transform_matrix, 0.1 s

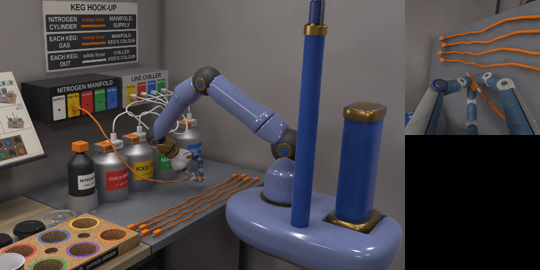R 485 -118 53, -36 -61 -71, 35 61 -71, 9, tips 0 -10 143, 13 5 145, -13 5 145. Base. Camera -568 1346 702, 56 -79 -26, -81 -58 2
matrix: -0.865 0.352 -0.358 0.485 0.502 0.614 -0.609 -0.118 0.006 -0.707 -0.708 0.053; gripper: 0.009; thumb: 0.000 -0.010 0.143; index: 0.013 0.005 0.145; middle: -0.013 0.005 0.145
base: 0.000 0.000 0.000

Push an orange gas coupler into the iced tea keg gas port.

matrix: -0.864 0.351 -0.360 0.485 0.503 0.613 -0.610 -0.118 0.007 -0.708 -0.706 0.065; gripper: 0.000; thumb: 0.000 -0.003 0.140; index: -0.006 -0.001 0.135; middle: 0.005 -0.001 0.135
